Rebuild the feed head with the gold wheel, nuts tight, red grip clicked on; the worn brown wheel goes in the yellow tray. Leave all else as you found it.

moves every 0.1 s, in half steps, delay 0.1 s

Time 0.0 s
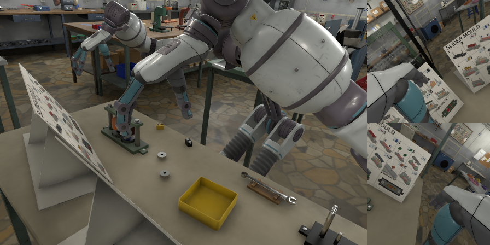C528 R409582517499600501414500448119t521486652i530630654m506630655e456581628 L490558362501600500585499552119t522514652i530370654m506370654e606563348

hold
B498498505
B493491517
B487482532
B481475546
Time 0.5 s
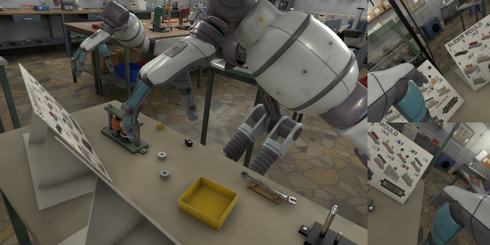C528 R410582511499600501417500444119t521486652i530630654m506630655e452581626 L498559361501600501583499556119t522514652i530370654m506370654e615563353

B477470555
B476468559
B477469556
B481474548
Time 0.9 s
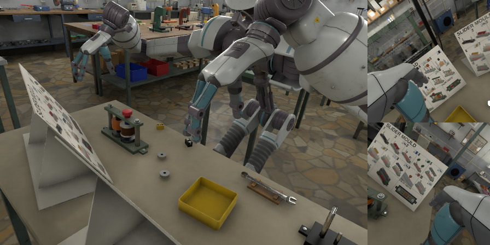C528 R415582500499600501426500433119t521486652i530630654m506630655e442581619 L525558364500600500574500568119t522514652i530370654m506370654e638563369

B486481535
B492490520
hold
hold
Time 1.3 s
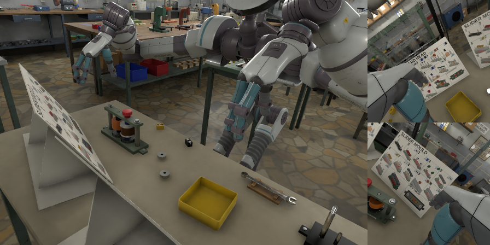C528 R418582492499600500432500426119t521486652i530630654m506630655e433581612 L540558368500600500567500574119t522514652i530370654m506370654e656563386

hold
hold
hold
hold
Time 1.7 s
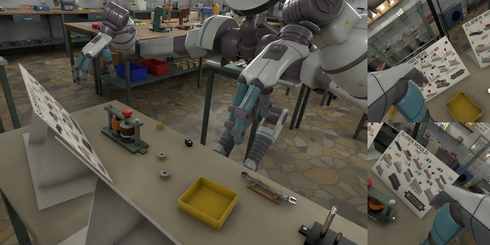C528 R418582492499600500432500426119t521486652i530630654m506630655e433581612 L540558367500600500567499574119t522514652i530370654m506370654e655563385

hold
hold
hold
hold
R504500499499500496500
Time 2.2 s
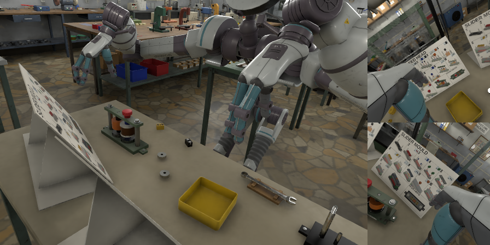C528 R418582492499600500432500426119t521486652i530630654m506630655e433581612 L540559367500600500567499574119t522514652i530370654m506370654e655563385

R510502498496502493500
R514504497496502491500
R518506496493502487500e504498509
R521504493492504483500e503496514
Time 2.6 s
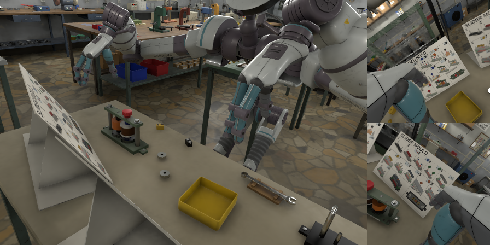C528 R421583491505600498432502427119t521486652i530630654m506630655e433582613 L540559367500600500567499574119t522514652i530370654m506370654e655563385

R527504494491504479500
R531502493488504476500
R535502492487506472500e507500515
R539500493489508468500e506496517
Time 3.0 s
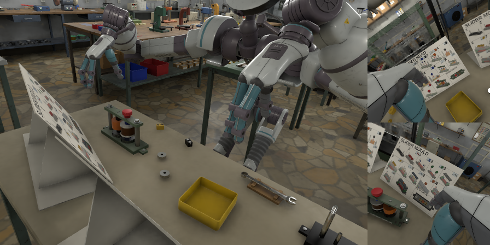C528 R428583489520597490430507429119t521486652i530630654m506630655e435582616 L540559367500600500567499574119t522514652i530370654m506370654e655563385

R543498492488510464500e507494521
R547494491487512460500e508500519
R550488493488512458500e508500519
R552484492487514454500e510496524
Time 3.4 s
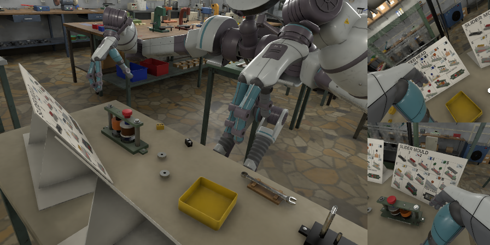C528 R438582487544587479428520433119t521486652i530630654m506630655e436581620 L540558367500600500567500574119t522514652i530370654m506370654e655563385

R552478494488516447500e512498524
R552472494489516443500e512496524
R550464495493518440500e510492524
R548458495494520436500e512494524
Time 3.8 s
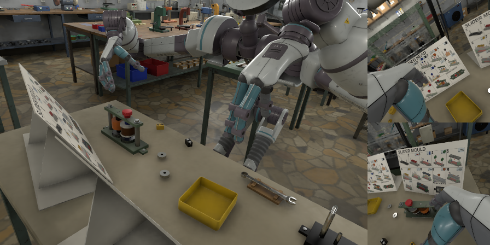C528 R449577485567567468432538438119t521486652i530630654m506630655e438581623 L540558367500600500567500574119t522514652i530370654m506370654e655563385

R544452496495520431500e512492526
R540444497498522429500
R533438499502522426500
R525436501503522421500e514488526
